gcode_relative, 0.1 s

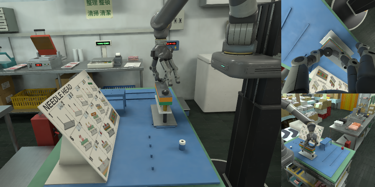R 441 -36 192, 1 0 -100, -66 75 0, 24, tips 0 -25 176, 30 94 176, 0 22 178, -30 95 176. Base. Camera 541 902 458, 1 -94 -35, -100 0 -3

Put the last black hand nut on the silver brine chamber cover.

G91 G1 X0.0 Y0.0 Z0.0 A0.0 B0.0 C0.0 S9.6
M100 (thumb) 0.0 -4.2 1.3
M100 (middle) 0.0 6.4 2.3
